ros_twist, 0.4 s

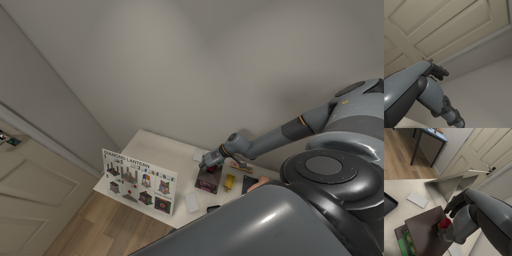R 334 -227 996, 1 -1 -100, 21 98 0, 38, tips 17 19 124, 26 73 125, 6 73 124, -13 40 66. L 369 432 1447, 84 -53 5, -53 -81 25, 96, tips 17 13 122, 29 -106 123, 6 -107 125, -18 -107 121. Base. Head -23 51. Camera 119 -30 1666, 58 -25 -78, -40 -92 0

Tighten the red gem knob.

right_twist: {linear: {x: -0.008, y: -0.008, z: -0.001}, angular: {x: 0.00, y: 0.00, z: 2.05}}
right_gripper: {position: 0.034}
right_thumb: {thumb_x: -0.001, thumb_y: 0.003, thumb_z: 0.001}
right_index: {index_x: 0.000, index_y: 0.000, index_z: 0.000}
right_middle: {middle_x: 0.000, middle_y: 0.000, middle_z: 0.000}
right_ring: {ring_x: 0.000, ring_y: 0.000, ring_z: 0.000}
left_twist: {linear: {x: 0.000, y: 0.000, z: 0.000}, angular: {x: 0.00, y: 0.00, z: 0.00}}
left_gripper: {position: 0.096}
left_thumb: {thumb_x: 0.000, thumb_y: 0.000, thumb_z: 0.000}
left_index: {index_x: 0.000, index_y: 0.000, index_z: 0.000}
left_middle: {middle_x: 0.000, middle_y: 0.000, middle_z: 0.000}
left_ring: {ring_x: 0.000, ring_y: 0.000, ring_z: 0.000}
cmd_vel: {linear: {x: 0.000, y: 0.000}, angular: {z: 0.000}}
head: {pan: 0.00, tilt: 0.00}
